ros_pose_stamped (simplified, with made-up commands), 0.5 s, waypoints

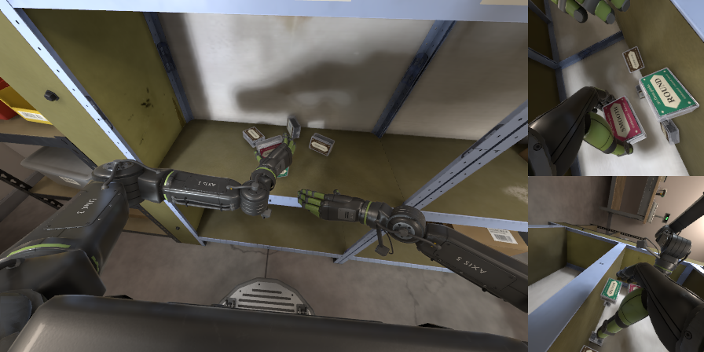R 406 -143 55, 84 27 -47, -32 95 -2, 96, tips 15 -13 123, 21 106 124, 4 106 125, -12 107 122, -28 104 102. L 527 13 133, 91 35 -23, -39 92 -12, 83, tips 15 1 125, 21 -96 126, 4 -97 125, -13 -95 121, -27 -93 108. Camera 96 4 543, 61 5 -79, 8 -100 0
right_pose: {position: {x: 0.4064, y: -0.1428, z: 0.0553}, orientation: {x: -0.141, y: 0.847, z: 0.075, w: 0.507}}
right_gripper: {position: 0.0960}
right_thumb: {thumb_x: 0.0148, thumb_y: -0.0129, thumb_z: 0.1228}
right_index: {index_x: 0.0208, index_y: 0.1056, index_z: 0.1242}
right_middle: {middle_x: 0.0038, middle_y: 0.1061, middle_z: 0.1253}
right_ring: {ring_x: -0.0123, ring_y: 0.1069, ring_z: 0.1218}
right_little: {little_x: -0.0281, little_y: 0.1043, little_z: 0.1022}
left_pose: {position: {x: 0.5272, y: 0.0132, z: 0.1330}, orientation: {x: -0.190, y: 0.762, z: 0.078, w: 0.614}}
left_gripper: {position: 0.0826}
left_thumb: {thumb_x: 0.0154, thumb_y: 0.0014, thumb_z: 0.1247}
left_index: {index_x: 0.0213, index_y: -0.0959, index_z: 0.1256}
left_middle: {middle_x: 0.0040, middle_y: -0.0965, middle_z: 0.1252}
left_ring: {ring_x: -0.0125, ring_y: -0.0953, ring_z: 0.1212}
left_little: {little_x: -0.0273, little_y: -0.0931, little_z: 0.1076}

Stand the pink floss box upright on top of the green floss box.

right_pose: {position: {x: 0.4065, y: -0.1426, z: 0.0555}, orientation: {x: -0.141, y: 0.847, z: 0.075, w: 0.507}}
right_thumb: {thumb_x: 0.0148, thumb_y: -0.0134, thumb_z: 0.1230}
right_index: {index_x: 0.0208, index_y: 0.1056, index_z: 0.1244}
right_middle: {middle_x: 0.0038, middle_y: 0.1063, middle_z: 0.1253}
right_ring: {ring_x: -0.0122, ring_y: 0.1067, ring_z: 0.1219}
right_little: {little_x: -0.0278, little_y: 0.1042, little_z: 0.1019}
left_pose: {position: {x: 0.5203, y: -0.0073, z: 0.1198}, orientation: {x: -0.108, y: 0.756, z: 0.086, w: 0.640}}
left_gripper: {position: 0.0677}
left_thumb: {thumb_x: 0.0148, thumb_y: -0.0149, thumb_z: 0.1255}
left_index: {index_x: 0.0210, index_y: -0.0875, index_z: 0.1266}
left_middle: {middle_x: 0.0040, middle_y: -0.0921, middle_z: 0.1253}
left_ring: {ring_x: -0.0119, ring_y: -0.0915, ring_z: 0.1214}
left_little: {little_x: -0.0272, little_y: -0.0932, little_z: 0.1075}
